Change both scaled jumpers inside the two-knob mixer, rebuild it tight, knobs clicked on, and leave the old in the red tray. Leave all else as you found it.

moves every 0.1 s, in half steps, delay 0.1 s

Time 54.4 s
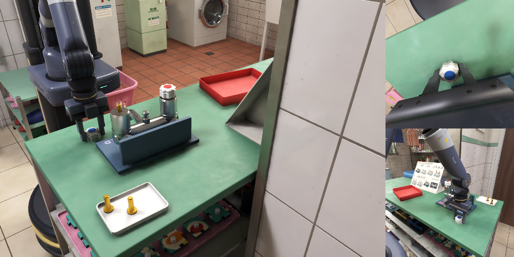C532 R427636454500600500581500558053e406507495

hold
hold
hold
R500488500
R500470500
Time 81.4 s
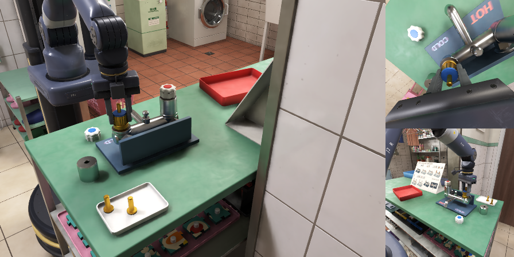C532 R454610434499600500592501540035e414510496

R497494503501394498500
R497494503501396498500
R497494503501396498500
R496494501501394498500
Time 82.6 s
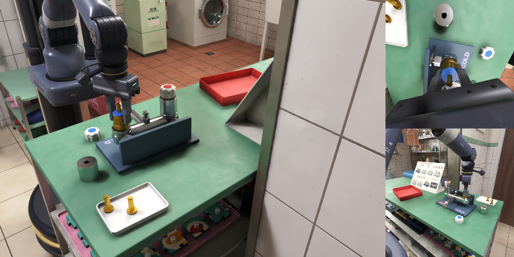C532 R454610434500600500406500535035e413510496

R498494499499394498500
R498494499499402498500
R498494499499438498500
R498494499499478498500
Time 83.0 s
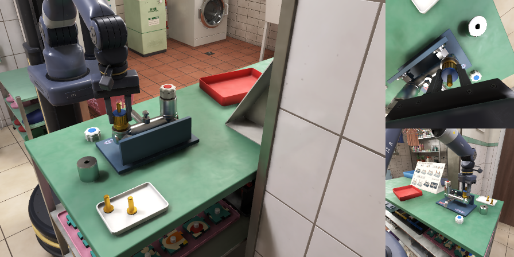C532 R454610434499600500407499463035e413510496

hold
hold
R498494501501500498511
hold
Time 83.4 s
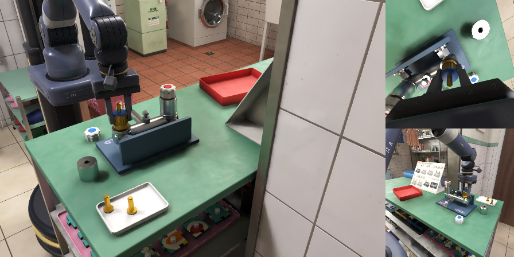C532 R454610434499600500409499459035e413510496

hold
R498498501500502500500
R498500501500508500500
R499502502500544500500
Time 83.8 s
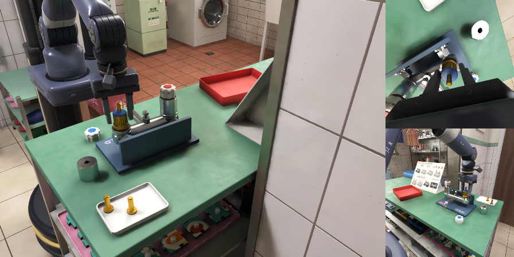C532 R454609434500600500408500461046e413509496

R499502502500582500500
R498502501500600500500
R498502501500602500500
R498500501501604502500
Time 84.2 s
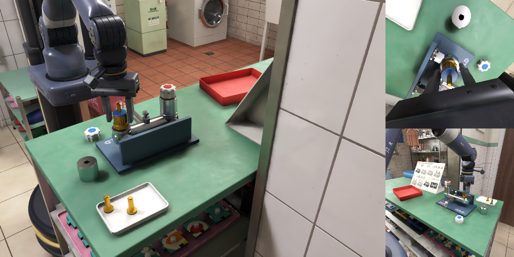C532 R454610434500600500404500529046e413510496

R499498502501604502500
R499498502500606500500
R498498501500604500500
R498498501502604499500
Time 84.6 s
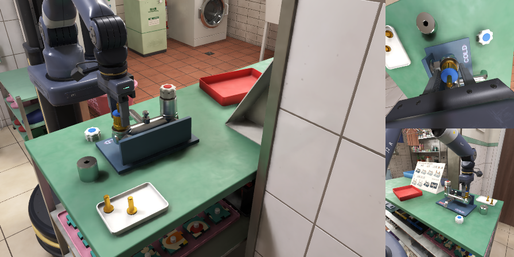C532 R454610434500600500444500583046e413510496

R498500501502604499500
R498500501500604500500
R498498501500604500500
R499498502500602500500
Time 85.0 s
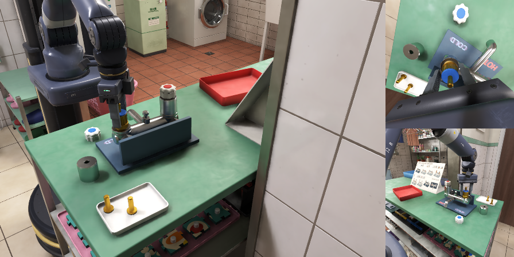C532 R454610434500600500529500596046e413510496

R499498502501604502500
R498498501501604502500
R498498501500602500500
R498498501500604500500
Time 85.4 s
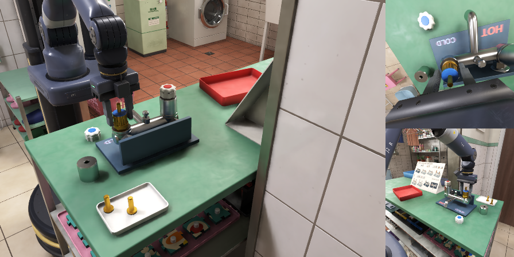C532 R454610434500600500582500557046e413510496

R498498501500604500500
R500500500500604500500
R499500502500604500500
R499498502502606499500
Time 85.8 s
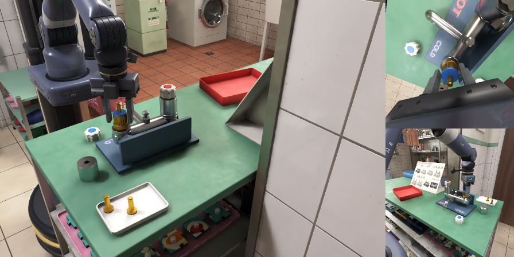C532 R454610434500600500598500482046e413510496

R498498501500604500500
R498498501500602500500
R499498502500604500500
R498498501500606500500
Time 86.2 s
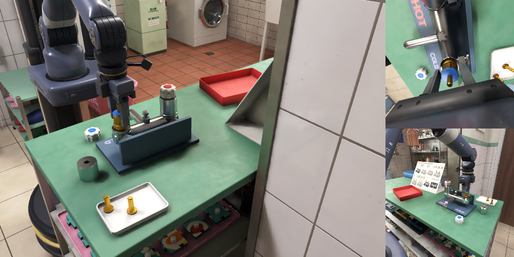C532 R454610434500600500557500418046e413510496

R498498501500598500500
R498498501500560500500
R498498501500522500500
hold
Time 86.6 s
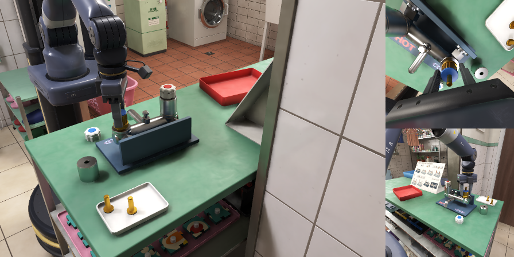C532 R454610434500600500505500400046e413510496

hold
R499500502500498500460
R499500502500498500460
R499498502500500500460
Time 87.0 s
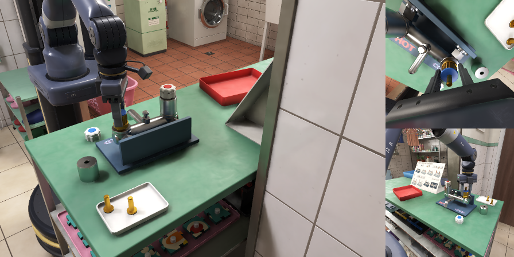C532 R454610434500600500504500400037e413510496

hold
R498498501500492500500
R498496501500456500500
R498494501500418500500
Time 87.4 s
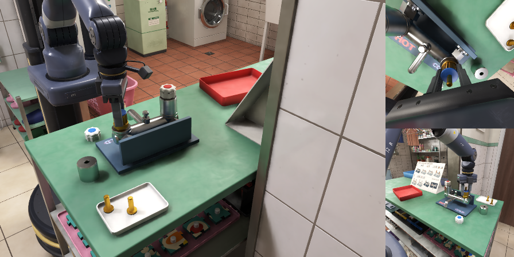C532 R454610434500600500510500401035e413510496

R498492501499398498500
R499492502499394498500
R499492502499394498500
R499492502499394498500
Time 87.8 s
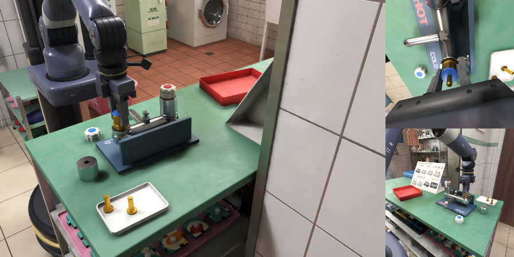C532 R454610434500600500582500442035e413510496

R499492502499396498500
R499492502499396498500
R499492502499394498500
R497492503499394498500
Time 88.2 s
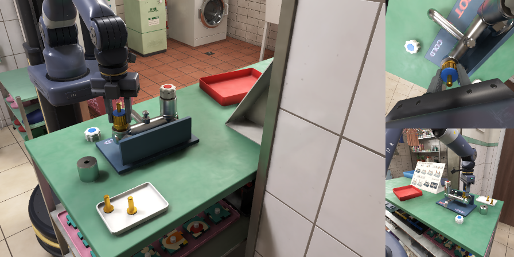C532 R454610434499600500600501507035e414510496

R497492503499394498500
R497492503499396498500
R497492503501394498500
R497492503501394498500
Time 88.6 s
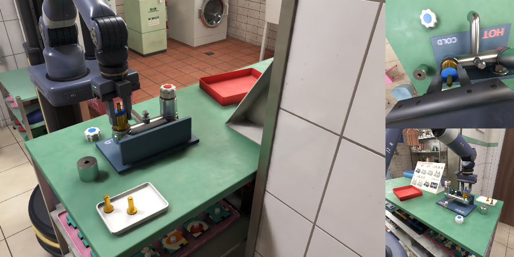C532 R454610434499600500565501576035e414510496

R497492503501394498500
R496492501501394498500
R496492501501396498500
R496492501501402498500
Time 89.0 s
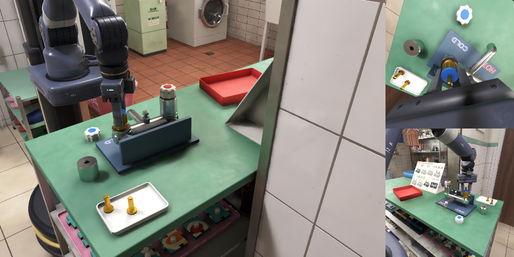C532 R454610434499600500491500600035e414510496

R496492501501440498500
R496494501502478499500
R498498501500496500500
hold
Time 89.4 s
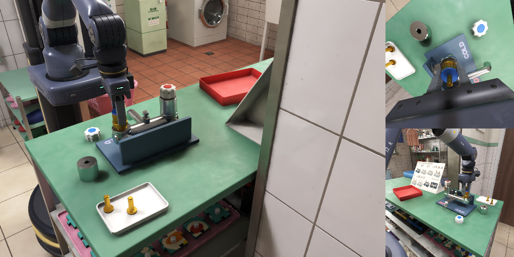C532 R454609434500600500456500590035e413510496

hold
hold
hold
R499478502
R498458501
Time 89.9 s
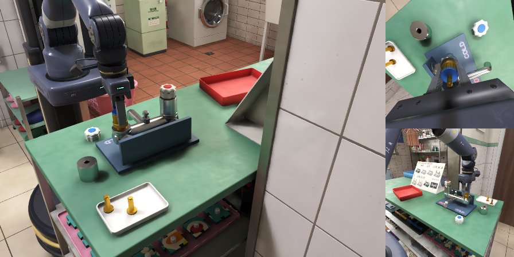C532 R454609434500600500456500590035e413510496

R494450502500504500500
R488454501500510500500
R475472499500520500500
R462494496500530500500
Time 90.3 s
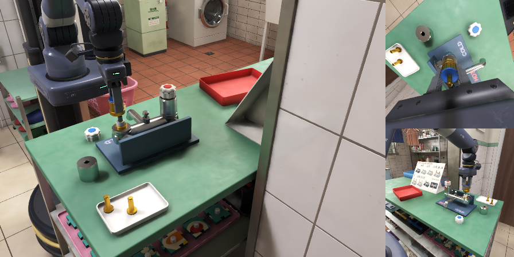C532 R453599434500600500461500592035e411507499

R455510496500536500500
R457516495500536500500
R460520497501536502500
R464520498501536502500
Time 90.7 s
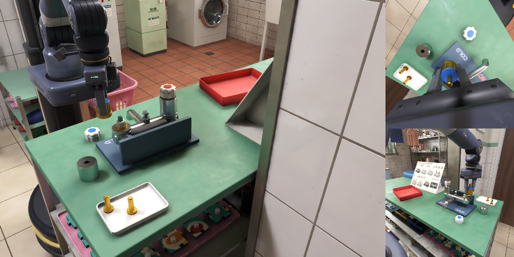C532 R444602433500600500486500599035e407505499

R466522499500536500500
R466522497500536500500
R466522499500536500500
R468524496500536500500
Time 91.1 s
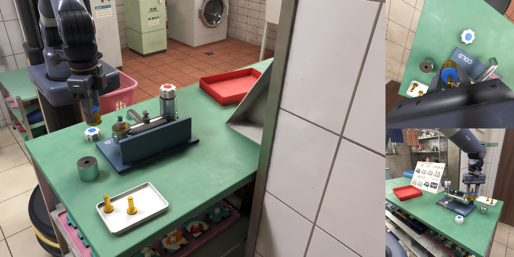C532 R437607432500600500513500599035e405505497

R470526498500536500500
R472526497500536500500
R473526499500536500500
R473528499500536500500
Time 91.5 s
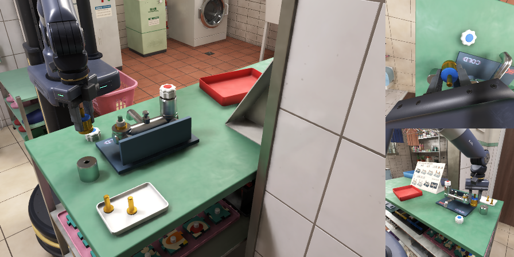C532 R430613432500600500540499592035e403506495

R472530497498536501500
R475532499500536500500
R477536500500538500500
R479540500500536500500
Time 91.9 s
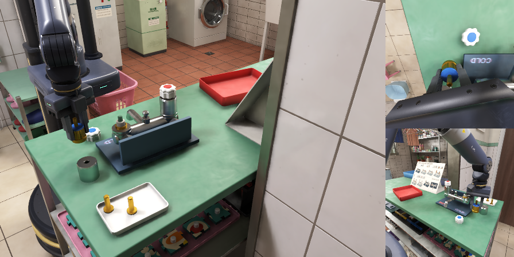C532 R425621431500600500563500577035e401508492

R484542500500534500500
R490544501500532500500
R494538500500522500500
R496528501
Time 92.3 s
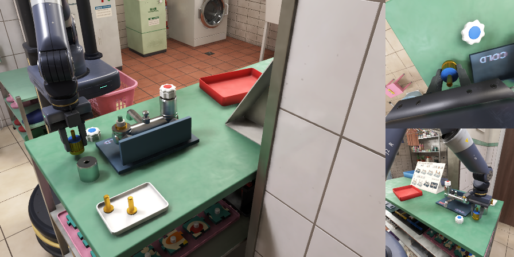C532 R422631431500600500581500559035e402512487

R498516501
R501508502
hold
hold
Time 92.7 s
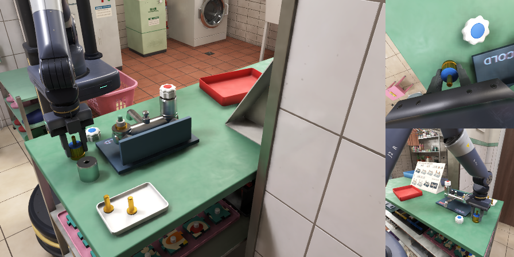C532 R422634431500600500581500558035e402514485

R499500502500500500512
hold
hold
R500498500
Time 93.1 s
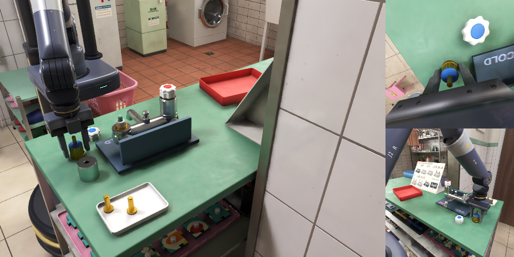C532 R422634431500600500581500558047e402514485

R500488500
R498468501
R498446501
R499428502
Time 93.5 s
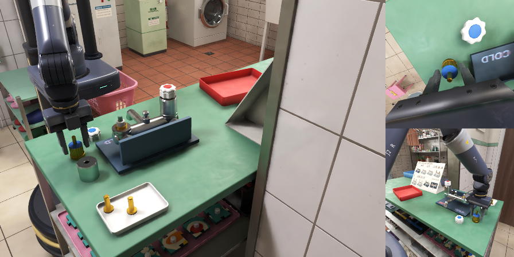C532 R422629431500600500581500558047e402512487

R507424502
R521428502
R543436505
R567436508
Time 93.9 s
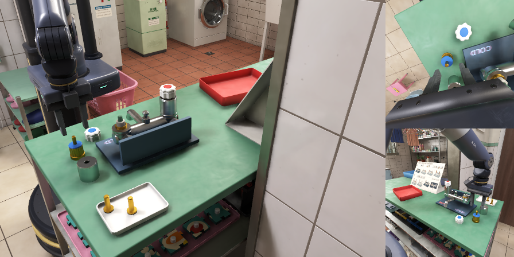C532 R425614431500600500581500558047e400506494

R584438512
R592444512
R590460510
R579480509
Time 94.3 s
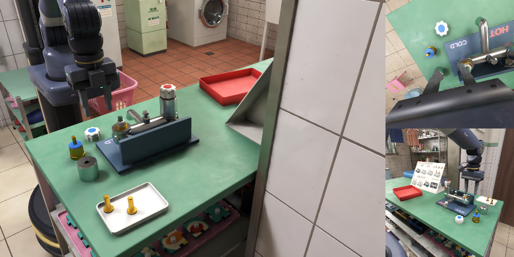C532 R446601433500600500581500558047e408505499

R556498507
R529508507
R509510502
R502508501
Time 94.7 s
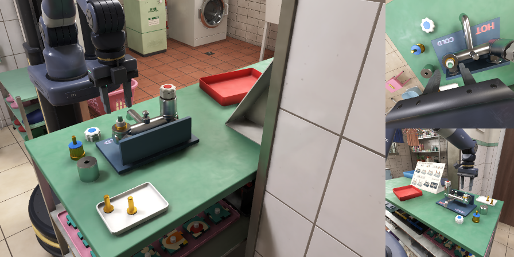C532 R454602434500600500582500558047e412507498

R500504500
hold
hold
hold
R496518501500500500491
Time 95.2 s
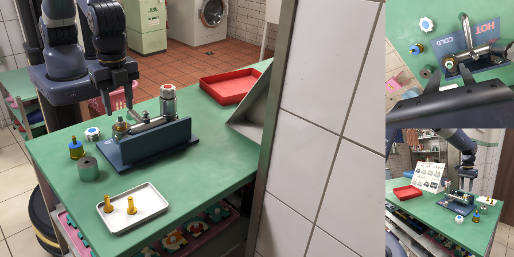C532 R454602434500600500581500558047e412508498

R496538501
R498542501
R499534502
R499522502
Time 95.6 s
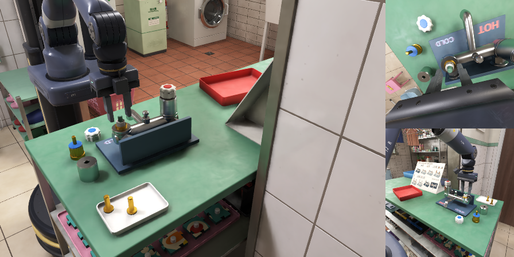C532 R454609434500600500581500558038e413509496

R498510501
hold
hold
hold
